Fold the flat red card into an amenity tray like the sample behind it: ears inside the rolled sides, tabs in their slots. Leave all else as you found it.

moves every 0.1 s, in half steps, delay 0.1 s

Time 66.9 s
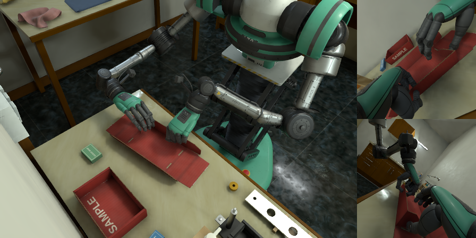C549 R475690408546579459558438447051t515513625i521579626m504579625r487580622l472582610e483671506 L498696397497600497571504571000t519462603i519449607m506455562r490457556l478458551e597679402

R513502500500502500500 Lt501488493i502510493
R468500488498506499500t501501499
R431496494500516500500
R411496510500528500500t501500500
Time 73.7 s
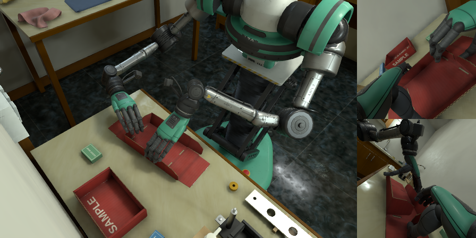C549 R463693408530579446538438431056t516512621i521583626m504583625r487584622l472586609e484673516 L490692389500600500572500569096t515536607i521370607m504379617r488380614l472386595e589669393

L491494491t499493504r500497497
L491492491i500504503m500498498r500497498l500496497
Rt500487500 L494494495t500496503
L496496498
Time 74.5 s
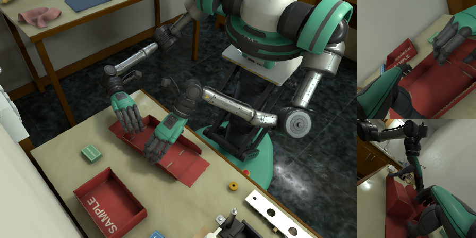C549 R463693408530579446538439431056t516512621i521583626m504583625r487584622l472586609e484673516 L489691387500600500572500569096t515529612i521375610m504378614r487379613l472384593e588668393

Lt500498502i500501501m500501501r500501500
hold
Lt500499501l500500499
Lt500498501i500502501m500502501r500501501l500501501
Lt500497502i500503502
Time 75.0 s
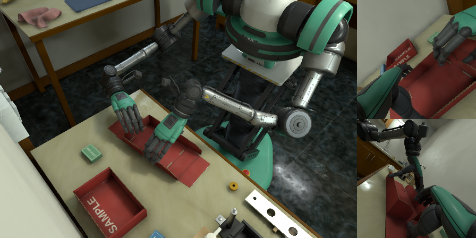C549 R463693408530579446538439431056t516512622i521583626m504583625r487584622l472586609e484673516 L489691387500600500572500569096t515528613i521376611m504378615r487380613l472385594e588668393

Lt500496503m500502501
Lm500502501
Lt499497502i500503502m500503502r500502501l500501501
Lt499496502i500504503m500503502r500503502
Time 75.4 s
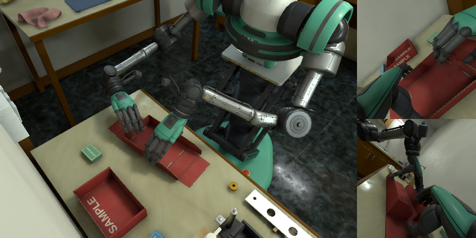C549 R463693408530579446538439431056t516512622i521583626m504583625r487584622l472586609e484673516 L489691387500600500572500569096t515525616i521378613m504381616r487381614l472385594e588668393

L499500502t499494502i500505503m500504502r500503502l500502502
Lt500492503i500505503m500504502r500503502l500503502
Lt500491504i500505503m500504502l500503502
Lt500492504i500505503m500504502r500502501
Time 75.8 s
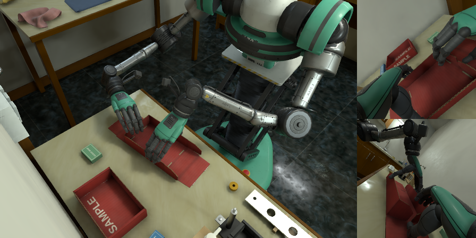C549 R463693408530579446538439431056t516512622i521583626m504583625r487584622l472586609e484673516 L489691387500600500572500569096t515521617i521383616m504385619r488385617l472388597e588668393

Rt499487500 Lt500491503i500505502m500505502r500502501l500501501
Rt499485500i500499500m500499500r500499500 Lt501489503i500506503m500506502r500503502l500502502
R504504502500494500500t499496502i500496500m500496500r500496500l500496500 Lt501489503i500506503m500506502
R512492506500488500500t499497503 L498502499i500507503m500506502r500502501
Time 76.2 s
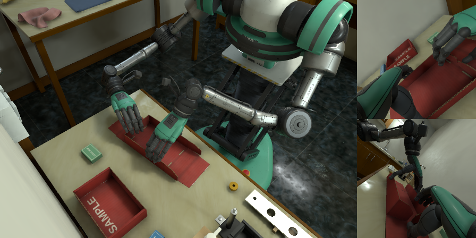C549 R464693408530579446538439431055t515512622i521583626m504583625r487583622l472585609e484673516 L489691387500600500572501569096t515519618i521384617m504386620r488387618l472390598e588668393

R528490494500482500500t500498502 Lt500489504i500507503m500507503r500504501l500502501
R541494474500478500500t501499501
R515498481t501502500 Lt500490503
R469500509500500500500t501505500i500498500m500499500r500497500l500497500 Lt501488504m500508502r500502501
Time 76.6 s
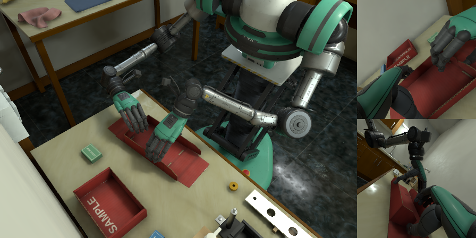C549 R469691406536579451546439436057t514507624i521579626m504579625r487580622l472582609e483672512 L489690387499600499572501569096t514519619i520384617m504387621r487389619l472393600e588668393

R446502508498510499500t501510500i500496500m500498500r500494500l500494500 L498502504501500498500
R453502487499512497500t500508499i500496499m500498499r500501500l500501500
R484500465500504500500t500501500i500502500m500501500 Lt500490503i500506503r500504502
R514500460502498501500
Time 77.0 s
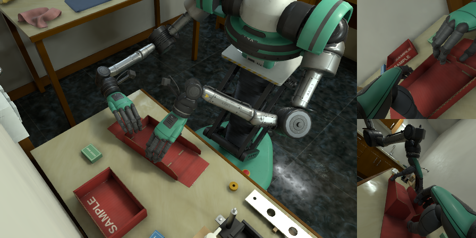C549 R461692405534579448542438434044t515517624i521575625m504577625r487578622l472580610e482671508 L488690387500600499572501569096t515519619i520384617m504387621r487389619l472393600e588668393

R532500465500492500500 Lt499490503r500505502
R536500469500490500500 Lm501508502r501506502
R511496497500500500500t501504500
R475492530498516499500t502505501i500503500m500503500r500503500l500503500e498506548
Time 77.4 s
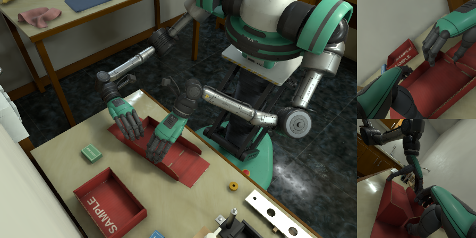C549 R465691399535579451546439435058t513506624i521579626m504579625r487580622l472582610e482670504 L489690386500600499571501570096t514519619i519384617m503387621r486389620l472393600e588668393

R452488558498530499500t503507501 Li502505502r501507502
R448484570498538499500t502504500i500501500m500501500r500500499l500500499
R436488559500536500500t500501500i500499500m500499500r500499500l500499500
R410500543500532500500t500501500r500499500
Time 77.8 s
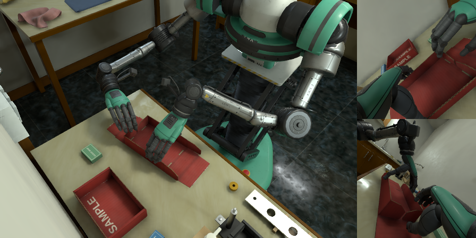C549 R456689410525579444532439428053t515514625i521581626m504581625r487582621l472583609e483672521 L488690387500600499572501570096t516519619i520384618m504387622r487390620l472393600e587668393

R399508529500528500500t500503500i500498500r500499500l500499500
R413518520500524500500t499500500i500499500m500499500l501500500
R444520512500516500500i500499500r500499500l500499500
R476520503t500499500 Lt497489503i500503502
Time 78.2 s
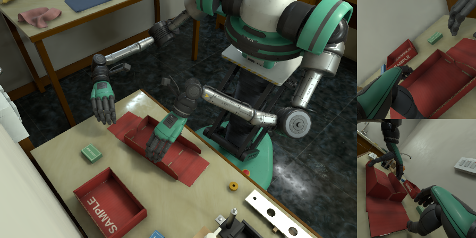C549 R438691416514579440518439423050t515515625i521580626m504580625r487581621l473583609e482671521 L489690387500600499572501569096t516519619i521384618m504387622r487390620l472393600e587668393

R496514498
R501506498
hold
hold
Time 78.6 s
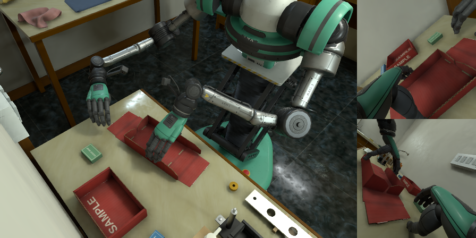C549 R436693416513579440517439423050t515514625i521579626m504580625r487580622l472582609e482671520 L489690387500600499572501569096t516519619i520383618m504387622r487390620l472393600e587668393

Lm501509503
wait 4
R499498497500498500500 L504510505489500508500
R497496492500496500500 L511514510476500519500
R501496489 L514506516469500525500t496490503r501507502
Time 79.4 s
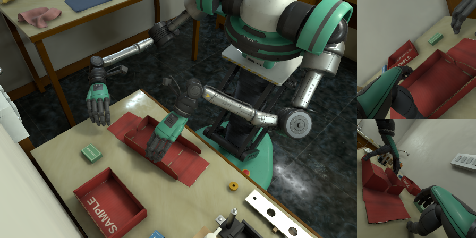C549 R436693415514579440518439423050t515514625i521579626m504580625r487580622l472582609e482671519 L489691388494599492572510569096t516519619i520383618m504387623r487389620l472393600e591670393

R510498489 L516498517469500525500
R519502485 L512498515474500520500
R526500480 L508502511482500513500
R526498480 L504508505493500505500
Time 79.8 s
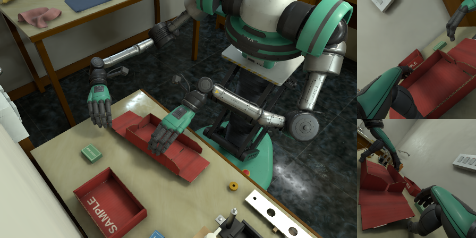C549 R439692412514579440518439423050t515514625i521579626m504580625r487580622l472582609e482671518 L490688390480595475569531566096t515519619i520383618m504387623r487389620l472393600e596672394

R523498487 L501514498502500496500
R516494495 L496520491514500487500
R512490502 L489526486524500481500
R516476504500498500500t501502500e495492518 L489528483530500477500e470484498
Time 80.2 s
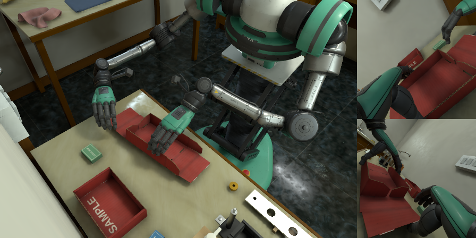C549 R443691411514579440518439423051t514513625i521579626m504580625r487580622l472582609e483672520 L490690389487598483570521568096t514520619i520383618m504387623r487389620l472393600e593671394

R523464503500494500500 L489528486530500477500
R534454500500488500500 L494524490520500483500
R546456494501484498500 L497520494512500490500
R556460488501480498500 Lt499489504i501505502r500507502
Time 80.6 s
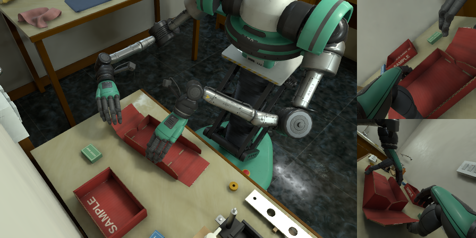C549 R450683411518579442524439425051t514514625i521579626m504580625r487580622l472582609e482670522 L489692388498600498572503570096t514521618i520382617m504387623r488389620l472393600e589669394

R560470484501476498500t501501500 L500516496505500496500
R561480482500474500500
R558488483500476500500
R549494483500480500500t502502499 Lt499488504m500508502r500506502
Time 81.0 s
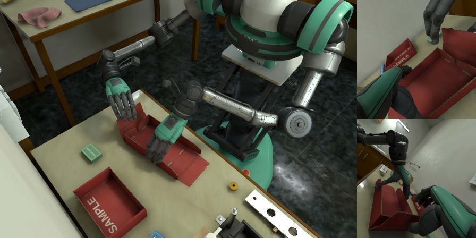C549 R462678409527579446536439429051t514514625i521579626m504580625r487580622l472582609e481670519 L489693387498600498572502569096t515522618i521383617m504388623r487390620l472393600e588669394

R532496490499486497500t501501500i500498500m500498500r500498500l500498500
R486496522499496497500t501507499i500496499r500494500l500494500
R444498556497506496500t501508499
R418504575495516497500t501508500i500496500m500498500r500495500l500495500
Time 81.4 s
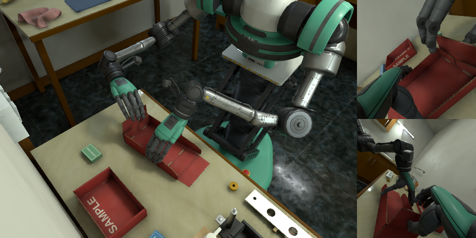C549 R462677413530578446538438431043t515519624i521576625m504578625r487575622l472577609e481670521 L489693387498600498572502569096t515521618i521383617m504387623r487390620l472393600e588669394

R417516574495522497500t500506499i500496500m500497499r500499500l501500500e504496558
R423528566498522499500t500506500i500495500m500496500r500501500l500501500
R429536558500520500500t500507499i500495499m500495499r500499500l500499500
R447542542504516500500t499496501i500500501m500497500l500499500
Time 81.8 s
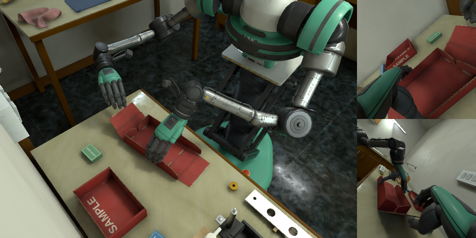C549 R446681427523577440527436428030t516527623i521570625m504573625r487574622l472576609e482669531 L489693387498600498572502569096t515521618i521383617m504387623r487390620l472393600e588669394

R464544526508512502500t499494501
R487544507
R503538495
R507526490
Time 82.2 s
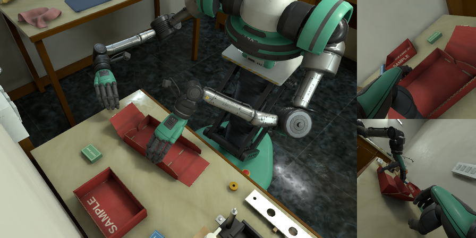C549 R443690430519579441524438425036t515521624i521572626m504572625r488573622l473575609e484670532 L489693387498600498572502569096t515521618i521383617m504387623r487390620l472393600e588669394

R501512494500502500500
hold
hold
hold
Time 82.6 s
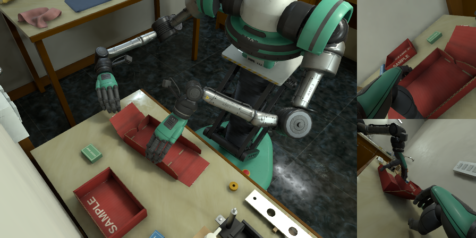C549 R443691429518579441523438425036t515521624i521572626m504572625r488573622l473575609e484671532 L489693387498600498572502569096t515521618i521383617m504387623r487390620l472393600e588669394

hold
hold
R497502496
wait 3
R516500486495490497500t500497500i500503499m500503500r500503500l500503500
R534498473487480495500l500502500
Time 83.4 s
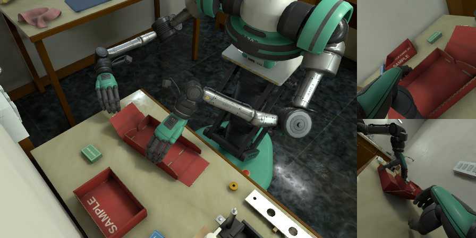C549 R443691429519579441524438425036t515521624i521572626m504572625r488573622l473575609e484671531 L489693387498600498572502569096t515521618i521383617m504387623r487390620l472393600e588669394

R544484459485472494500t500496500i500505500m500504500r500505500l500504500
R539470455489468494500r500503500
R538468452495466497500
R539478450498466499500m500501500
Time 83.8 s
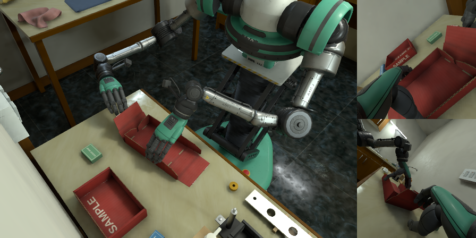C549 R452687421533572440535431437044t514517624i521577626m504577625r487578622l473580609e482671520 L489693387498600498572502569096t515521618i521383617m504387623r487390620l472393600e588669394

R537490454501466498500
R535498458501466498500
R531508462502466501500
R526512464503470504500t501501500i500499500m500499500r500499500l500499500
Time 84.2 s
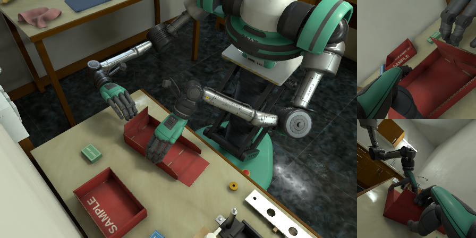C549 R460685413547572449548430447045t514517624i521576625m504577625r487578622l473580609e479667505 L489693387498600498572502569096t515521618i521383617m504387623r487390620l472393600e588669394

R520514470507482508500
R517516480511494513500t500502500i500499500m500498500r500498500l500499500
R514516487518500518500t500504500i500498500m500499500r500498500l500498500
R507514490520500522500t501510499i500495499m500498500r500498500l500497500e490490511
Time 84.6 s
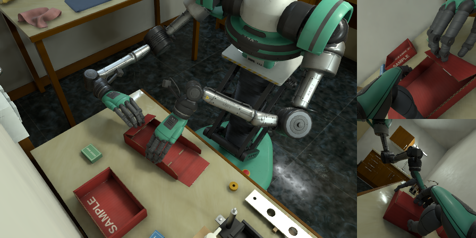C549 R465687409548577458559437449042t515518624i521575625m504576625r488576622l473579609e479665500 L489693387498600498572502569096t515521618i521383617m504387623r487390620l472393600e588669394

R506514489525500526500t501517496i500491498m500496499e486484511
R505516491526500529500t501517496i500490498m500495499r500498500l500498500e487484507
R506516492526500529500t500508499i500494500m500497500r500494500l500494500
R506518492524500528500t500499501i500499501m500501501r500494500
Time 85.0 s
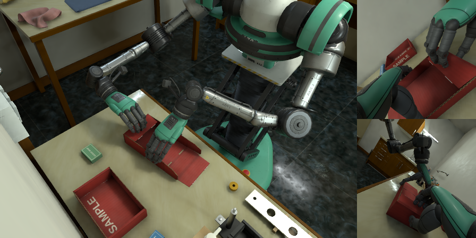C549 R465690408532591473568458440026t516529622i521568624m504571624r488574622l473575609e476662501 L489693387499600498572502569096t515521618i521383617m504387623r487390620l472393600e588669394

R506522492525500526500t500497501i500501500
R504522493523500525500t500502500i500499500m500498500r500498500
R501520494521500524500i500497500r500496500l500496500
R499518497521502524500
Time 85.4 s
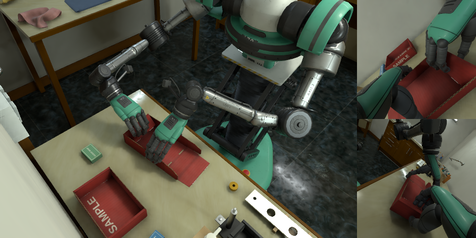C549 R466694408514598488574481436028t515527624i521568625m504571625r488568622l473570609e475659499 L489693387498600498572502569096t515521618i521382617m504387623r487389620l472393600e588669394

R499518497521502524500t501505499i500497500m500498500
R498514499518500521500t501507499i500497499m500498500l500498500
R496510500509500509500t501507499i500496499m500497500r500499500
R494506503497500496500t500507499i500496499r500498499l500498500
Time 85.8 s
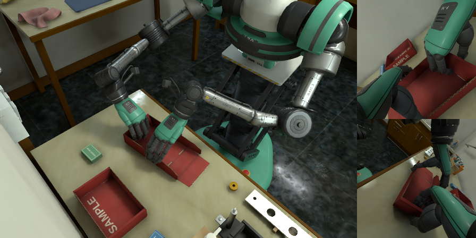C549 R465697408499600501575502434020t516531623i521565625m504568625r488565622l472566609e474657498 L489693387498600498572502569096t515521618i521383617m504387623r487389620l472393600e588669394

R493504505491500491500t500507498i500495499m500497499l500498500
R493502505490500488500t500508498i500494499m500497499l500498500
R494500503492500489500t501507498i500494499m500497499l500498500
R495500502493500492500t501507498i500494499m500497500l500498500
